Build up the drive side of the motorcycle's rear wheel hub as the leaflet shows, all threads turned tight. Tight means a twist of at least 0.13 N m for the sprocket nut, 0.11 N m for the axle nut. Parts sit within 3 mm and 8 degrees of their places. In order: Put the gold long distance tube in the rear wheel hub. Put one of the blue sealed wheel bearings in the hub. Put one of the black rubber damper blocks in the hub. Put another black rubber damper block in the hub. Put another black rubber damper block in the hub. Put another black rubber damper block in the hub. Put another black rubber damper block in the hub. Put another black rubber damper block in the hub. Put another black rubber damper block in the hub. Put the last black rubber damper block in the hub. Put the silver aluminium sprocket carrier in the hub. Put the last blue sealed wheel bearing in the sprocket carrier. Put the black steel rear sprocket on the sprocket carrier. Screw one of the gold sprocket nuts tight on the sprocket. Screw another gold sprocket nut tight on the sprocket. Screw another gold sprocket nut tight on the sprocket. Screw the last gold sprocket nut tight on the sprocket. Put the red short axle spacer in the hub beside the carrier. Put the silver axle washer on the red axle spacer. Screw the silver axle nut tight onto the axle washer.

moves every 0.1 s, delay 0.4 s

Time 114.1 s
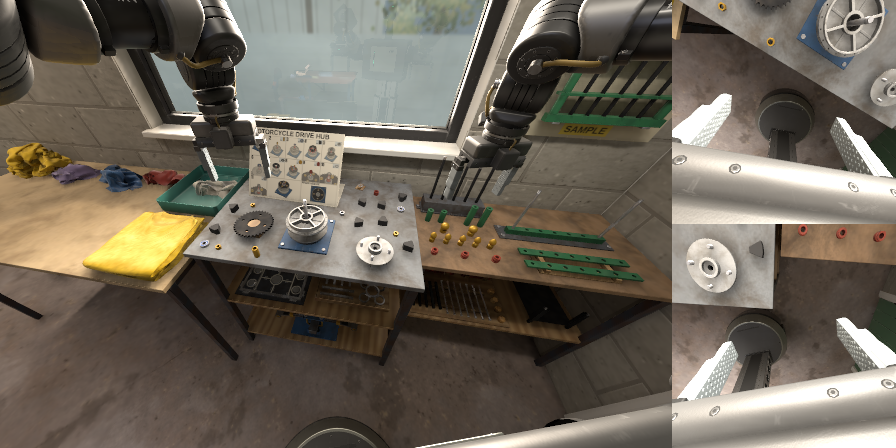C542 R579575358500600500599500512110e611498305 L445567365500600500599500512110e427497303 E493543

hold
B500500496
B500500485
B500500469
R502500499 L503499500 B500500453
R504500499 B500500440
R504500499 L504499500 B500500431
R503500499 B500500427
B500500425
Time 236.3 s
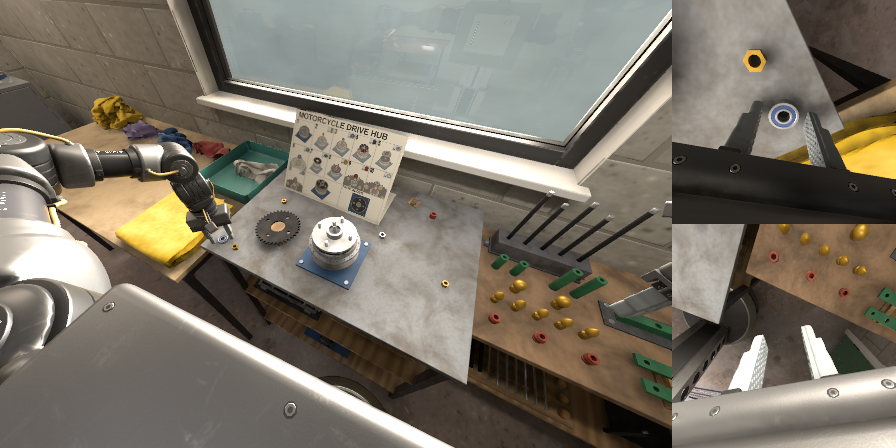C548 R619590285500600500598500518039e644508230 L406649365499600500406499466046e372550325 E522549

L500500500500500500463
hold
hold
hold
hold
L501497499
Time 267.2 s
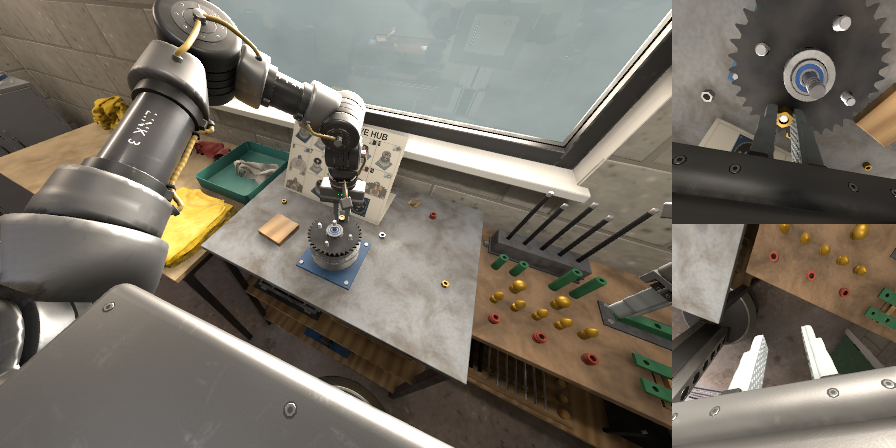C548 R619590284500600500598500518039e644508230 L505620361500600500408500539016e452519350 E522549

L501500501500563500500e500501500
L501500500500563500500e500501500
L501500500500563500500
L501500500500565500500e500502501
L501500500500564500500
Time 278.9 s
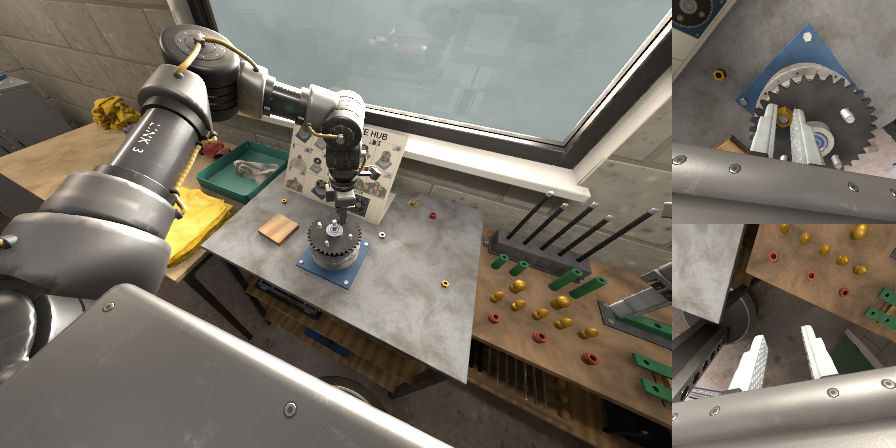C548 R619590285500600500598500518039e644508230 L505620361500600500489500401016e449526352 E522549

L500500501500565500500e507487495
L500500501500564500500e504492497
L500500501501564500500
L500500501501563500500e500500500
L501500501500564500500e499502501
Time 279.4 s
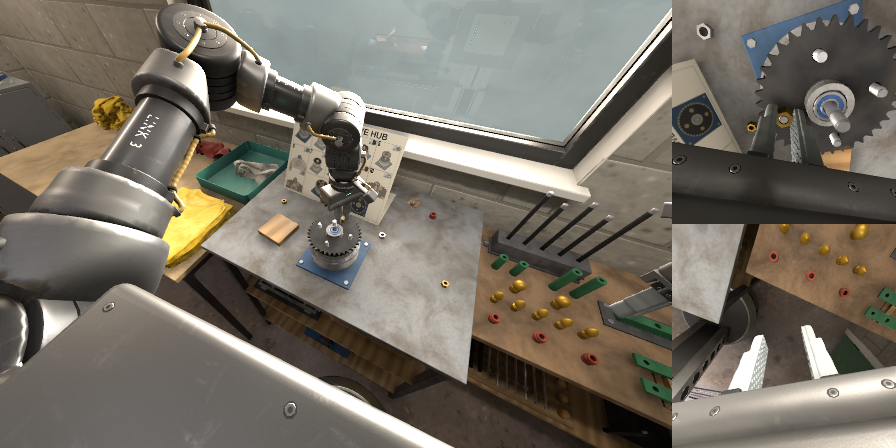C548 R619590285500600500598500518039e644508230 L505620361500600499407500464016e452521350 E522549

L500499501500565501500
L500499501500564500500e500501500
L500499501500563500500
L500499500500564500500e498502501
L500499500500565500500
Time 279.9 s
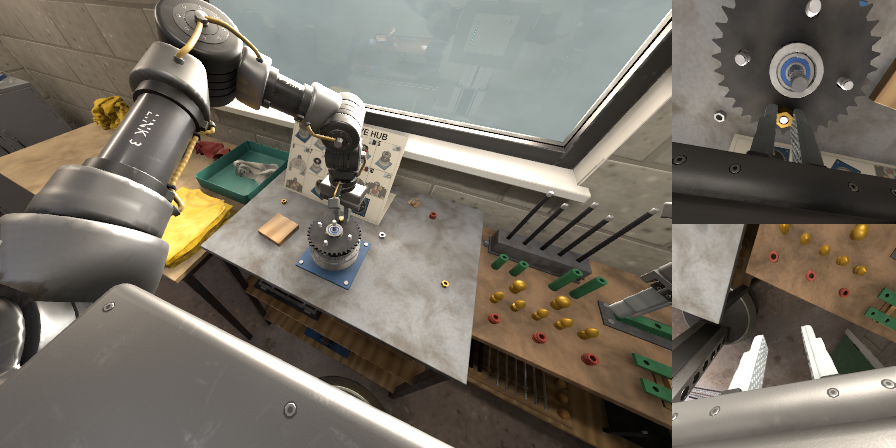C548 R619590284500600500598500518039e645508230 L505621361500600500433500574016e452520350 E522549

L500499500500563500500e500500500
L500499500500563500500e500500500
L500499500500564500500
L500499500500565500500e500500500
L500499500500564500500
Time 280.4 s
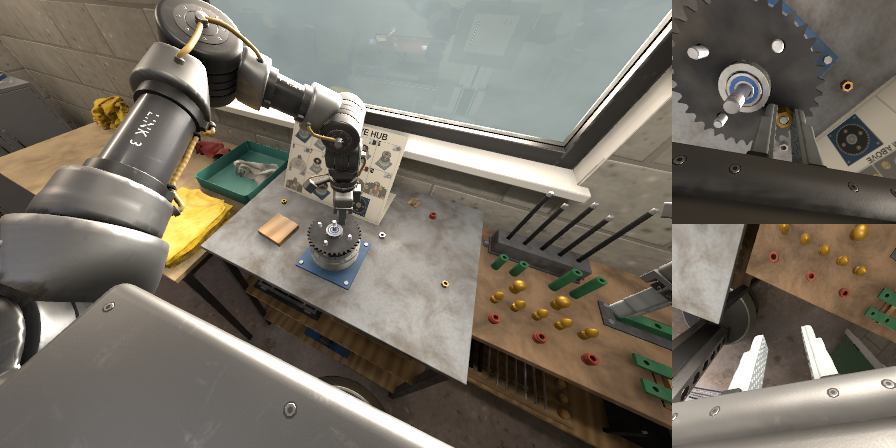C548 R619590284500600500598500518039e644508230 L505621361500600500522500597016e452520350 E522549

L500499500500560500500
L500499500500542500500
L500499500500521500510
L499499500500506500506
hold
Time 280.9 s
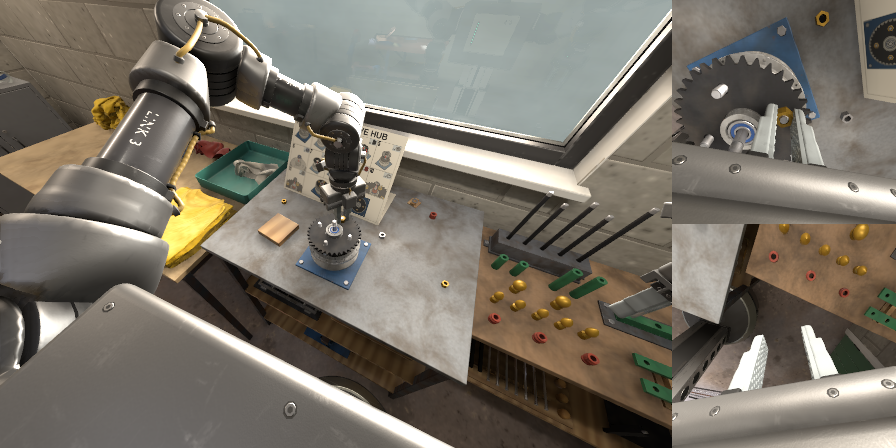C548 R619590284500600500598500518039e644508230 L505620361500600500598500519016e453519350 E522549

hold
L500500499500496500500
L501500499500476500500
L500500500500453500500
L499500500500439500500
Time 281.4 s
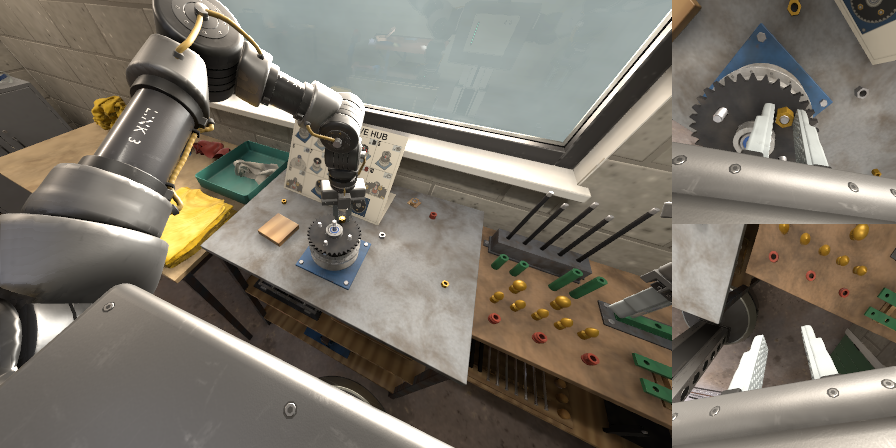C548 R619590284500600500598500518039e644508230 L505620361500600500600500509022e453518349 E522549

L499500500500436500500
L500500500500435500500
L500500500500436500500
L500500499500436500500
L500500500500436500500e497509503
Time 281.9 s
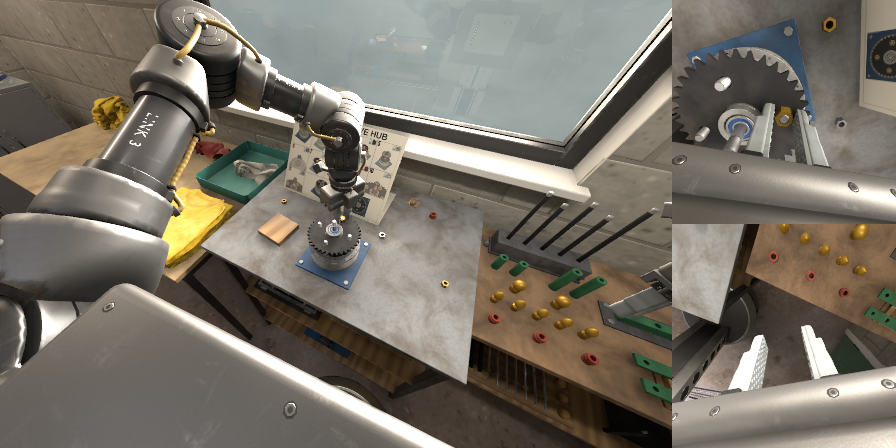C548 R619590284500600500598500518039e644508230 L505620361500600500568500573022e451522351 E522549

L500500500500436500500
L500500500500437500500
L500500499500436500500e498504501
L500500500501436500500e502498499
L500500500501436500500
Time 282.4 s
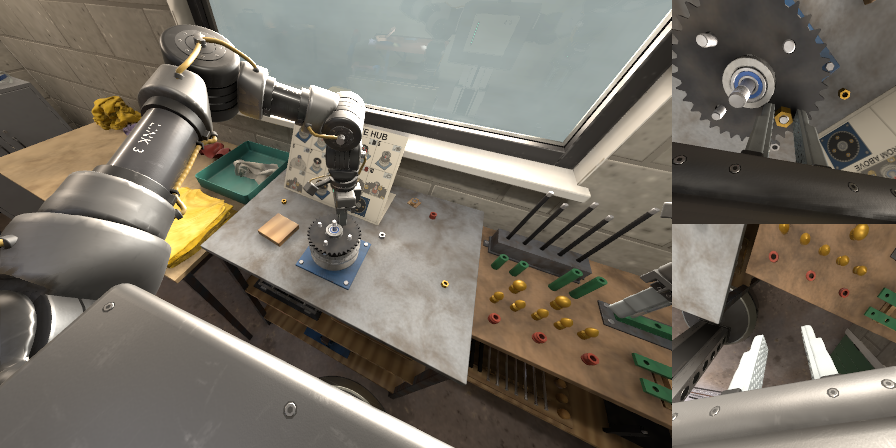C548 R619590284500600500598500518039e644508230 L505620361500600500457500590022e449528353 E522549

L501500500500436500500e500500500
L500500500500435500500e500500500
L499499501500436500500e500499500
L500500499500436500500e499499500
L500500500500436500500
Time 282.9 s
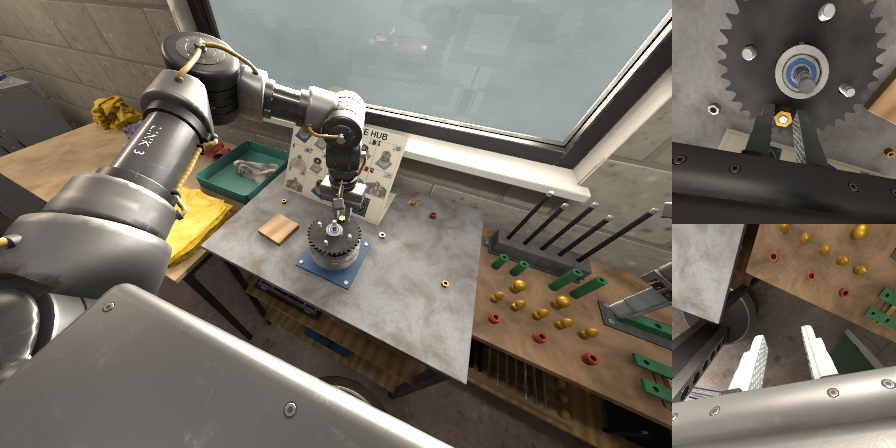C548 R619590285500600500598500518039e644508230 L505620361500600500400500505022e448529353 E522549

L500500500500436500500e501501500
L500500500500435500500e502497499
L500500500500436500500
L500500499500436500500e502497499
L500500500500437500500
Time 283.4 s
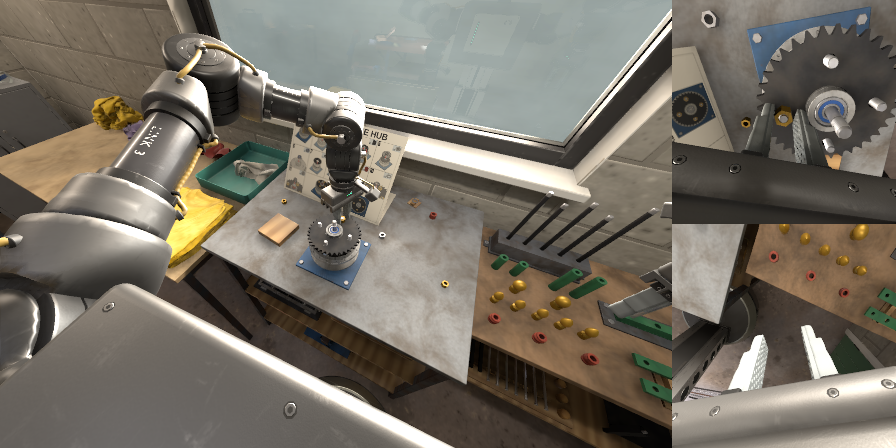C548 R619590284500600500598500518039e644508230 L505620361500600500440500420022e448530353 E522549

L499499500500440500500e498503501
L500500500500459500500
L499500500500480500478
L500500500500494500500
hold
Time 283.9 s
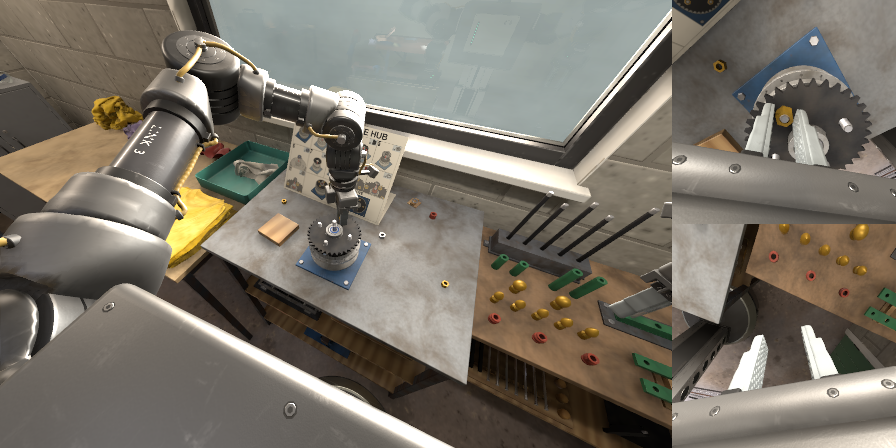C548 R619590285500600500598500518039e644508230 L505620361500600500542500409022e448530353 E522549

hold
hold
hold
hold
hold
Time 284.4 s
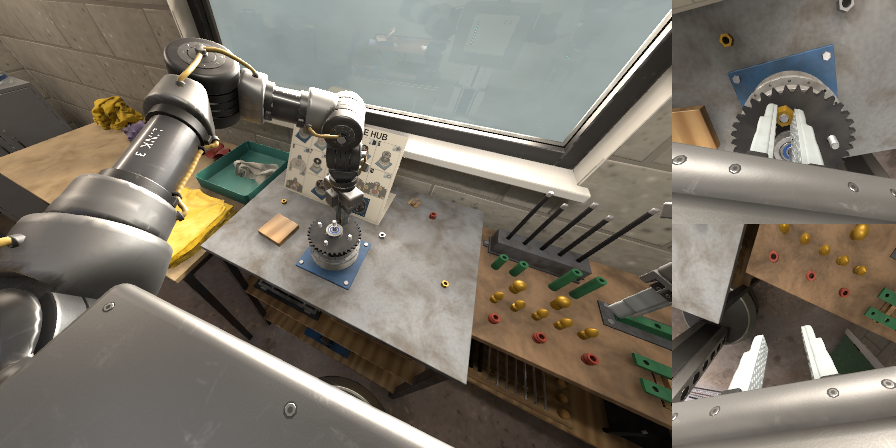C548 R619590284500600500598500518039e644508230 L505621361500600500558500418016e448530353 E522549

L500500500500523500500
L500500500500546500500e502492498
L500500500500559500500
L500500500500560500500e504486496
L500500500500561500500
L500500500500561500500
L500500500500561500500
L499500500500562500500e504489496
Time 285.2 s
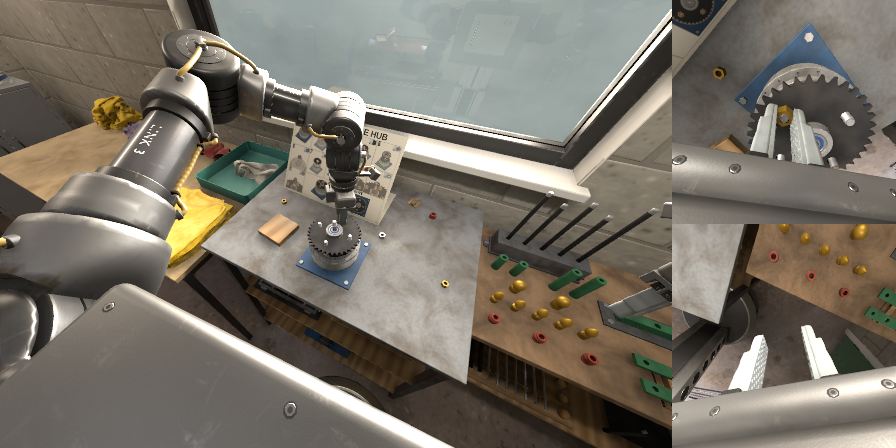C548 R619590284500600500598500518039e644508230 L505620361500600500492500400016e449527352 E522549

L499500500500562500500
L499500500500561500500
L499500500500560500500
L499500500500560500500e501497499
L499500500500561500500
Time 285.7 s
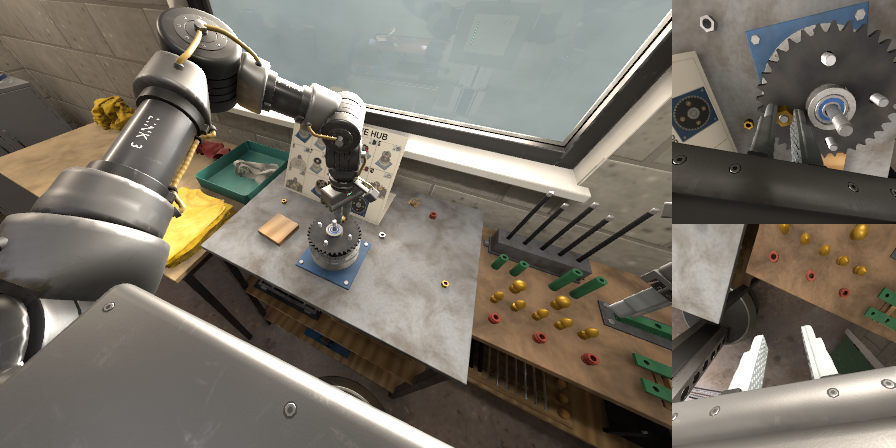C548 R619590284500600500598500518039e644508230 L505620361500600500410500457016e451521351 E522549

L499500500500562500500e499502501
L499500500500561500500
L499500500500561500500e498504502
L498500500500561500500
L498500500500561500500e500500500
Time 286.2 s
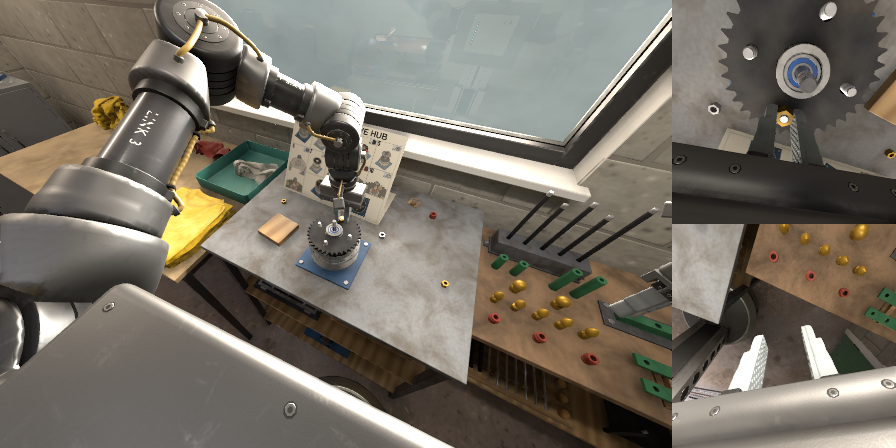C548 R619590285500600500598500518039e644508230 L505620361500600500416500554016e452519350 E522549

L498500500500562500500e500501500
L498500500500559500500
L498500500500546500500e500500500
L498500501500533501500e498504502
L498500501500524501500
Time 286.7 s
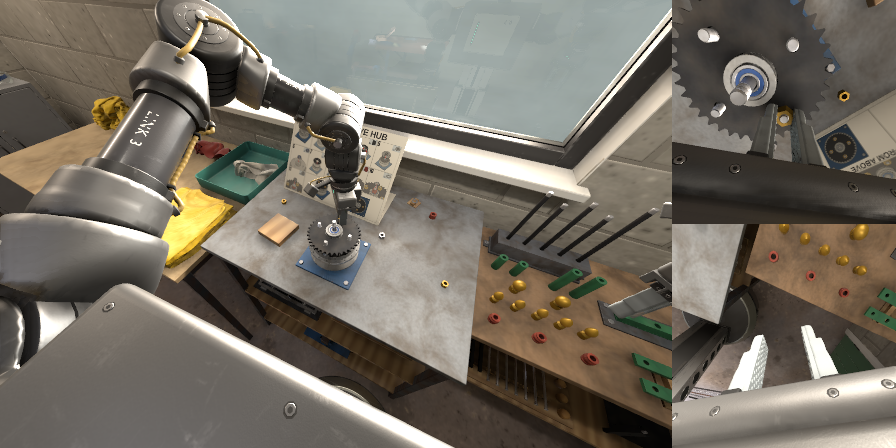C548 R619590284500600500598500518039e644508230 L505621361500600500504500600016e452520350 E522549

L498500501500521500500
L498500501500513500500
hold
hold
L499500500500500500500
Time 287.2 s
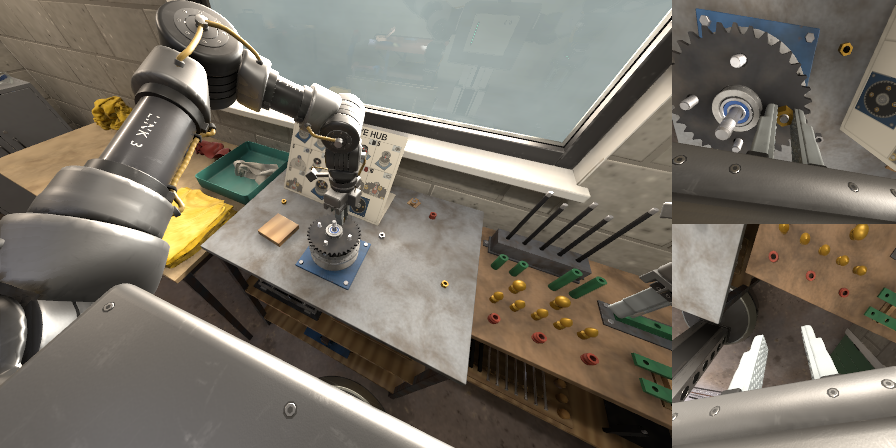C548 R619591285500600500598500518039e644508230 L505621361500600500559500581016e451521351 E522549

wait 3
L499500500500500500510
L499500500500500500506
hold
hold
L500499500
L499493502
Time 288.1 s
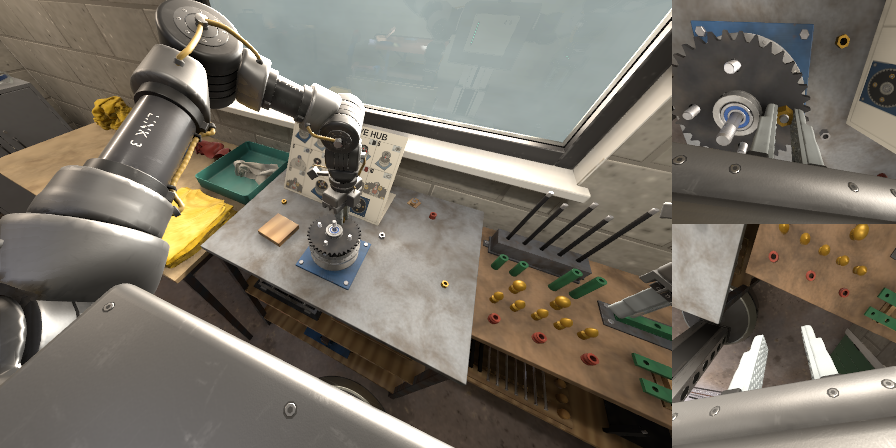C548 R619591284500600500598500518039e644508230 L505621361500600500563500578022e451521350 E522549

L497485504501500500509
L489487517501491500500
L479496532500479500500
L471506543499468500500
L469511547500462500500
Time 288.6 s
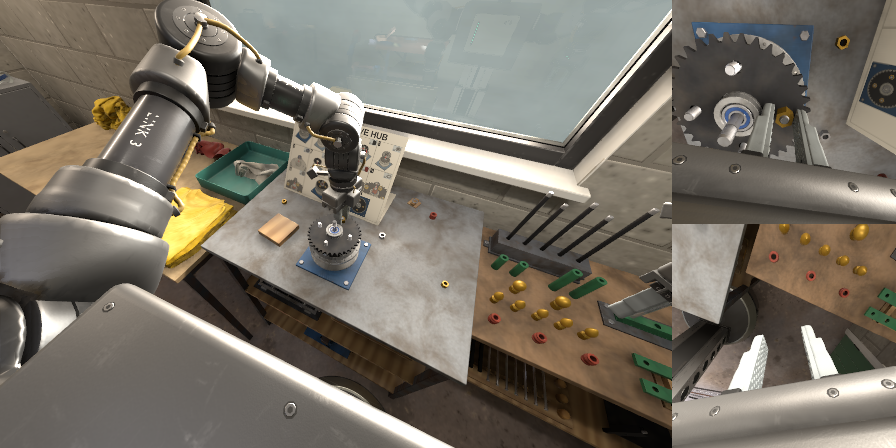C548 R619591284500600500598500518039e644508230 L504618362500600500563500578022e450519350 E522549

L468514547500458500500e483526508
L465514544500455501500e484527507
L462514540500453501500e484526506
L461513537501453501500
L458514535501452500500
